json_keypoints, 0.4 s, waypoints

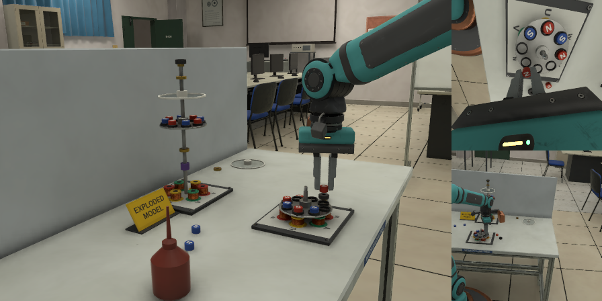R 438 -135 76, 0 0 -100, 92 39 0, 17. Camera 152 695 358, 53 -82 -23, -84 -54 -2
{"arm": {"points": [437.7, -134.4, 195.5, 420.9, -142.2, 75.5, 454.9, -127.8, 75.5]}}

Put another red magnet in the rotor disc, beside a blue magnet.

{"arm": {"points": [421.9, -95.9, 180.1, 407.5, -101.2, 60.2, 436.1, -91.3, 60.1]}}
